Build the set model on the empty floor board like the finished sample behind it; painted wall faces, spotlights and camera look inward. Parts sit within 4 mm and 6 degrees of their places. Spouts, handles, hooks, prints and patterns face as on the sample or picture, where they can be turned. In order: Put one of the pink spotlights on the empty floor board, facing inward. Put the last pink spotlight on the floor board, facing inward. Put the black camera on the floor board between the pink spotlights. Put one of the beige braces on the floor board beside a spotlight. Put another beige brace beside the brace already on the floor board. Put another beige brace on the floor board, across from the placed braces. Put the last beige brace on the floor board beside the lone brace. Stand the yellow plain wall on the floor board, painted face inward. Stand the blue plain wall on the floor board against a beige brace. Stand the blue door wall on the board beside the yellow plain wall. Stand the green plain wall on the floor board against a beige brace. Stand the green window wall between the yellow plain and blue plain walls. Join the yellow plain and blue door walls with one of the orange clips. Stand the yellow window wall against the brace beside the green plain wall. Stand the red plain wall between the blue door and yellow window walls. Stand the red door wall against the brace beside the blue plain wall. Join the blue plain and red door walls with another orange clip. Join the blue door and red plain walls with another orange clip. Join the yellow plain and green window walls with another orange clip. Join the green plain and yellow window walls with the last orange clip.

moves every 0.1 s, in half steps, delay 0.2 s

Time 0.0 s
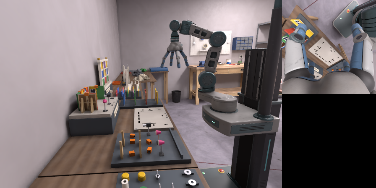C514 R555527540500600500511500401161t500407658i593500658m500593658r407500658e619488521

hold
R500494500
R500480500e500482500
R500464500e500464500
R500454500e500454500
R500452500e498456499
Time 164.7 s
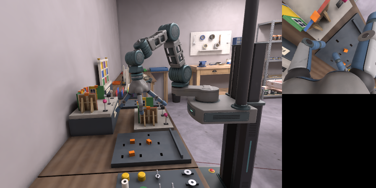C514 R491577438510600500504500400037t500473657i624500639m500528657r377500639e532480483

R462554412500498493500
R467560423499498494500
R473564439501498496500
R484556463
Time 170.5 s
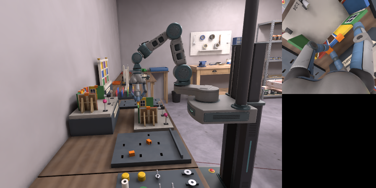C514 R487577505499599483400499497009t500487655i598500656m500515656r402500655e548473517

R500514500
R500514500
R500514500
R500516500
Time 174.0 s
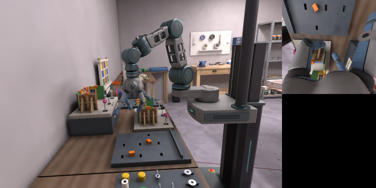C514 R484572439502600502426500567036t500473657i624500638m500528657r376500638e536476475

R495530398504538493500
R493532399504536493500
R494538400502536494500
R494546405502536494500
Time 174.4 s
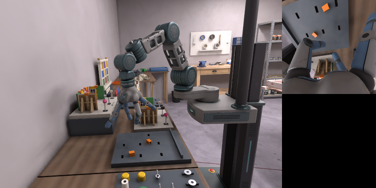C514 R483578417508599506447500585036t500473657i624500638m500528657r376500638e528483456

R495556417502530494500
R494562429501522496500
R497556455498512499500
R499542480
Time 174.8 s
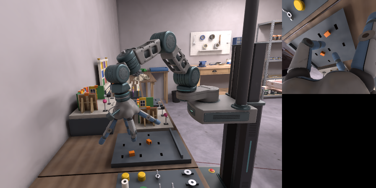C514 R483588397515599506470499595036t500473657i624500638m500528657r376500638e520495439

R499522497
R499508502
hold
hold
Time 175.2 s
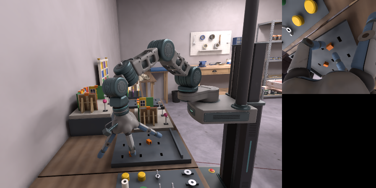C514 R482597391516599505475499597036t500473657i624500638m500528657r376500638e518502434

hold
hold
R500506500t500504500m500496500
R498512499
R498514499498500499500t500504500
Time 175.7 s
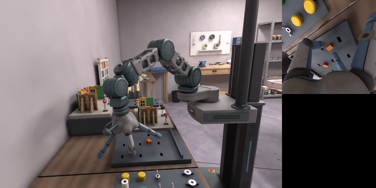C514 R482597391516599504475500597036t500473657i624500638m500528657r376500638e518502434

R500512500t500504500m500496500
R501508503t500504500
R499504502t500504500m500496500
Rt500505500m500496500
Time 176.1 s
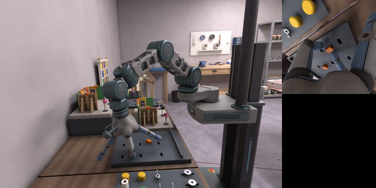C514 R482600391516599504475500597027t500478657i624500638m500524657r376500638e517503434

Rt500505500
Rt500505500m500496500
R500498500t500505500m500496500
R500488500t500505500
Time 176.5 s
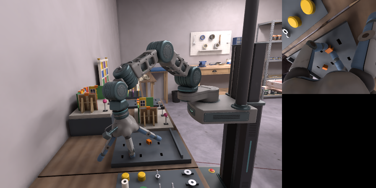C514 R482600391516599504475500597018t500483657i624500638m500519657r376500638e517504434

R501472503t500505497m500493496
R503452514500494500500t500514491i497500503m500477486r503500503
R503436528500486500500t500523483i494500505m500464473r507500506e511464534
R504436548500476500500t500525482i493500506m500462471r507500506
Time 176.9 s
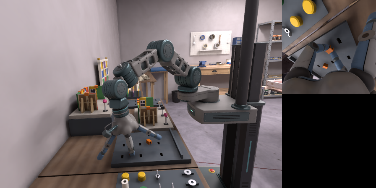C514 R482598391516599504475500597013t500487658i624500638m500518658r376500638e518502434

R504444563500468500500t500524484i493500506r507500506
R506452571500464500500i493500505r507500505
R506460574501462498500t500523485i493500505r507500505
R506466578501462498500i493500505r507500505
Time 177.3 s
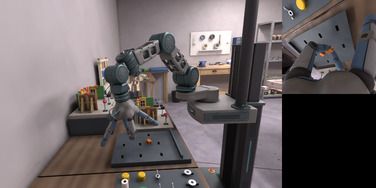C514 R483585400515599506460501592009t500489655i617500644m500517656r382500644e521493443

R506470578503462499500i493500505r507500505
R507472579502464501500i493500505r507500505
R506474581500464500500
R505478583501462498500i499500501r501500501
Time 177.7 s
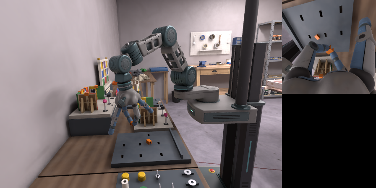C514 R484577417513599510436501577009t500489656i610500650m500517656r390500650e525485455

R506480581503462499500i503500498m500462471r497500498
R506480581503464499500
R508480582500464500500
R507482584500462500500
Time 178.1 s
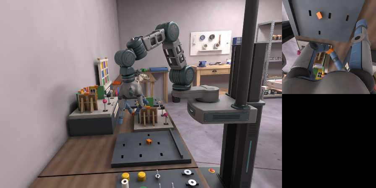C514 R485572434509599513417500556009t500489656i606500652m500517656r394500652e531480467

R507484584501462498500
R506486581503462499500
R505490583503464499500
R507492584500464500500
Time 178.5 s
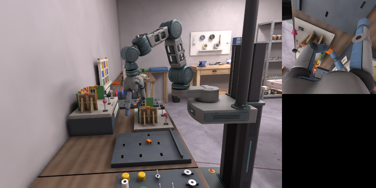C514 R486569452505599515405500532009t500489656i608500651m500516656r391500651e537475480

R507498584500464500500
R506510581500472500500
R506524571501480498500
R503532543
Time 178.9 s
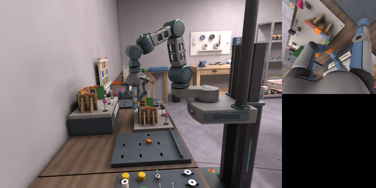C514 R487567472500599516400500502009t500489656i609500651m500516656r391500651e545473494

R502534516
R500522500502500501500
R500508500
hold
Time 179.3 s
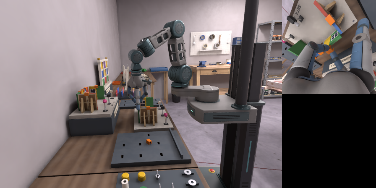C514 R488574480500599516400501496009t500489656i609500651m500516656r391500651e544473496

hold
hold
R503500499
R503502499502500501500
R504506498502500504500t500522486m500462470
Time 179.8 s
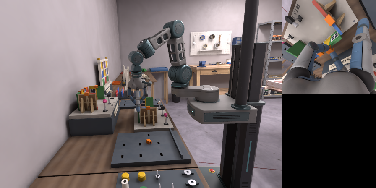C514 R488574480500599517400500496009t500489656i609500651m500516656r391500651e544473495

R503510499
R502510501
R500510500
R500512500
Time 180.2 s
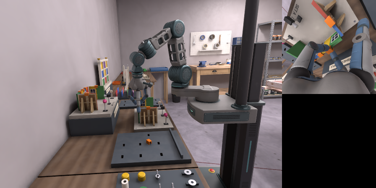C514 R488576479498598518400498496009t500488656i609500651m500516656r391500651e544473495

R500512500
R500514500
R500514500
R500514500
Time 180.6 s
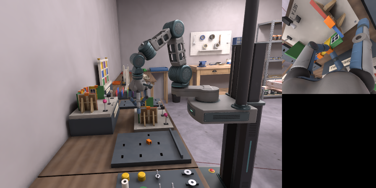C514 R488577479498598517400498496009t500488656i609500651m500516656r391500651e543473495

R500514500
R500518500
R498500499
R500500500t500524484m500464473
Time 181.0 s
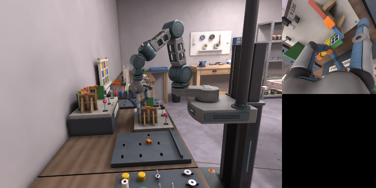C514 R488579479497598517400498496009t500488656i609500651m500516656r391500651e542474494

hold
hold
hold
hold
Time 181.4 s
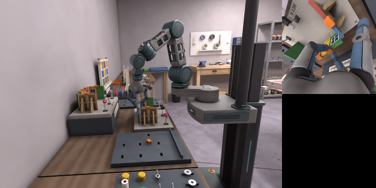C514 R488579479498598517400498496009t500488656i609500651m500516656r391500651e542474494

R500500500t500521486m500468478
Rt500509495m500486492
R500500500t500499500m500501500
Rt500497500m500503500
R500498500t500495500m500504500
R500496500t500487500i506500495m500510500r494500495
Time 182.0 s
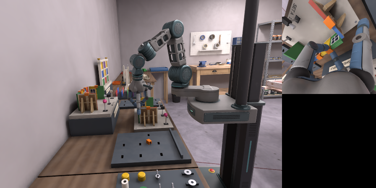C514 R488578479498598517400499496014t500486656i609500651m500518656r391500651e543473494

R500484500t500487501i511500492m500511501r489500492
R501470496t500491501m500506501
R504462479498496499500i509500492r491500492
R507464457498492499500
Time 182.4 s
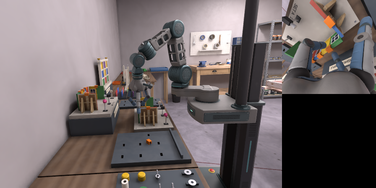C514 R488576479498598517400498496034t500474657i615500646m500527657r385500646e543473495

R512480428497486498500i505500495r495500495
R517500406494480498500
R520516398492476497500
R520522398492476497500
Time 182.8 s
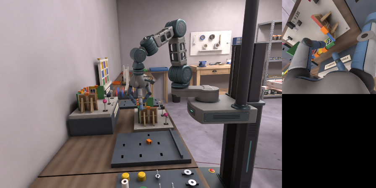C514 R490570468497599515401499489036t500473657i622500640m500527657r378500640e546473493

R519528400492476497500i501500499
R517532398491476499500
R518534401491476496500
R519536402491474496500
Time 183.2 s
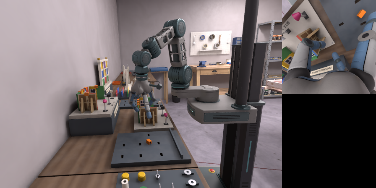C514 R495576443497600509405500469036t500473657i624500638m500527657r376500639e542474480

R517540403491474496500
R516546407492476497500
R514554418493480496500
R514558432493484496500
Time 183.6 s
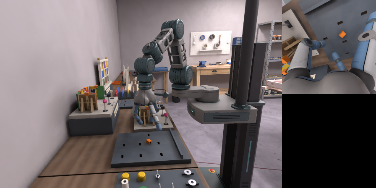C514 R499584425499600504411501454036t500473657i624500638m500527657r376500638e538477470

R508552459496490499500
R502540482497496501500
R501522496
hold
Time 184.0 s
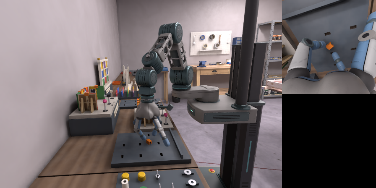C514 R501596412501600501416501445036t500473657i624500638m500527657r376500638e533483456

hold
hold
hold
R497506501t500504500m500496500
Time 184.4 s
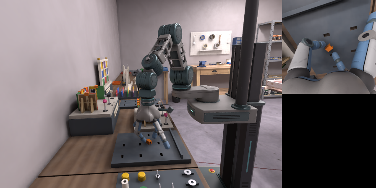C514 R501597412501600500416501445036t500473657i624500638m500527657r376500638e532484456

R497512501499500502500
R497516501t500504500m500496500
R500514500t500504500m500495500
R500508500t500504500
R500504500t500504500m500495500
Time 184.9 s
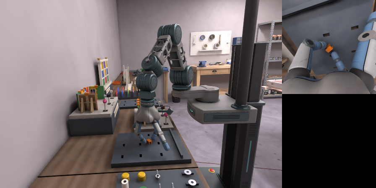C514 R501599412500600500416500445028t500477657i624500638m500524657r376500638e531485455

Rt500504500m500495500
Rt500504500m500495500
Rt500504500m500495500
R500496500t500504500m500495500
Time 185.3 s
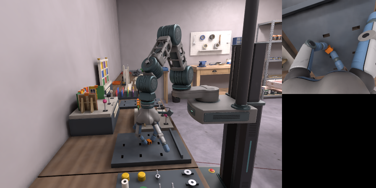C514 R501600412500600500416500445019t500481657i624500638m500519657r376500638e531485455

R500488500t500501500m500499500
R501476503t500510494i498500502m500484490r501500501
R502456508500498500500t500519487i495500504m500469478r504500504
R501440520500494500500t500526482i493500506m500461469r507500506
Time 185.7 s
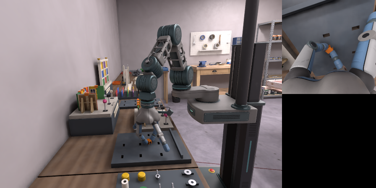C514 R501599412500600500416500445014t500484658i624500638m500516658r376500638e531484455

R500430543500486500500t500524484i493500506m500463471r507500506
R499428567501478498500i493500505r507500506
R501438585501472498500i493500505r507500505
R500450594501470498500i493500505r507500505
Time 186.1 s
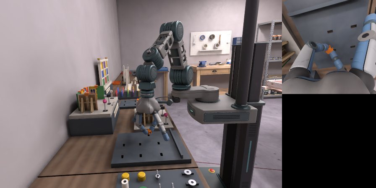C514 R501588417499600499419499441009t500486655i618500643m500514656r382500643e536479464

R501460599502470501500i493500505
R501466604502470501500i493500505r507500504
R501470604501470498500i493500504r506500504
R500476605501472498500
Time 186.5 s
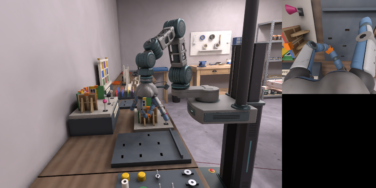C514 R501575439499600499436499423009t500486655i609500650m500514656r390500649e545473487

R500480605501472498500r506500503
R501482607503470499500i497500502r502500501
R500484605502470501500i496500502
R500486605500470500500r503500501
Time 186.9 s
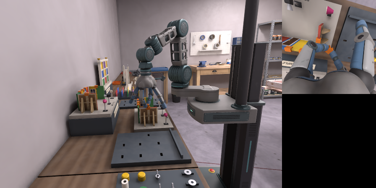C514 R500570461500600499454499411009t500486655i603500653m500514656r396500653e553472502

R500486608501470498500
R500488608503470499500
R501490607503470499500t500523485i498500501r504500502
R500494605502470501500e526500541
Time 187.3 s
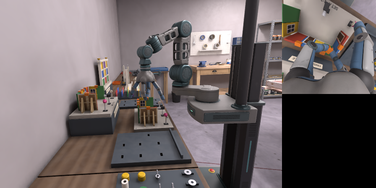C514 R500568481500600499472499404009t500486655i600500655m500514656r399500654e559472511

R500498605500472500500
R502504605500474500500
R501516592502480501500
R499528574502488501500
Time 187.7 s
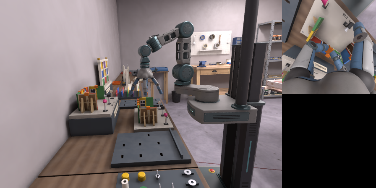C514 R500566507500600499496499400009t500486655i598500656m500514656r403500656e565472520

R499534545503494499500
R498534518
R499522502
hold
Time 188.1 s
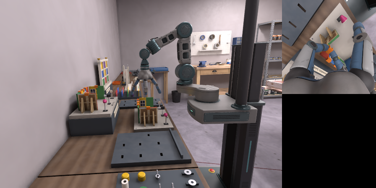C514 R500572520500600500504500400009t500486655i598500656m500514656r403500656e563472523

Rm500463470
hold
hold
R503502499497500501500
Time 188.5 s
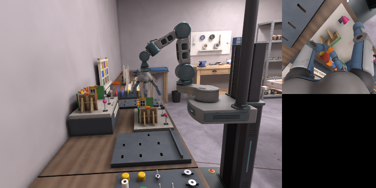C514 R500574520500600500504500400009t500486655i598500656m500514656r403500656e562472522

R503504499497502501500
R503506499497502501500
R501508498
R500510500
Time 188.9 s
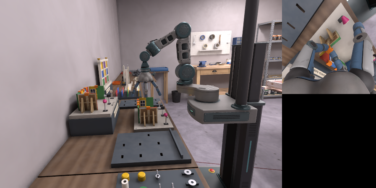C514 R501575520500600499503499400009t500486655i598500656m500514656r403500656e562472523

R500512500
R500512500
R500512500
R500514500
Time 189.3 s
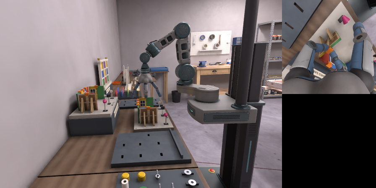C514 R501577520500600498503498400009t500486655i598500656m500514656r403500656e561472523

R500514500
R500514500
R500514500
R500518500
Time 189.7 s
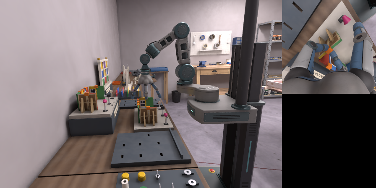C514 R501579520500600498503498400009t500486655i598500656m500514656r403500656e560472523

R497500501
R500500500m500464472
hold
hold
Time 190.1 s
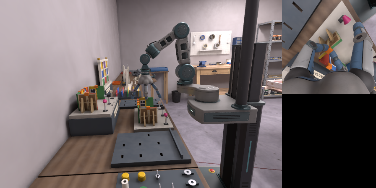C514 R500579520500600498503498400009t500486655i598500656m500514656r403500656e560472523

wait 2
R500500500t500522487m500467476
R500498500t500510495m500484491
Rt500499500m500501500
Rt500497500m500502500
Rt500496500m500504500
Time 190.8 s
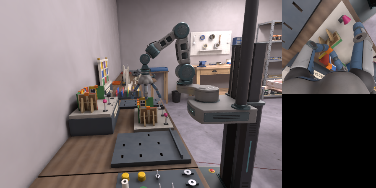C514 R501579520500600498503498400010t500486655i598500656m500514656r403500656e560472523

R500496500t500486501i510500495m500514500r490500495
R500486500t500481501i515500491m500521500r485500491
R502472501500502500500t500486501i518500488m500516501r485500491
R507458514500506500500i516500489m500508501r486500490
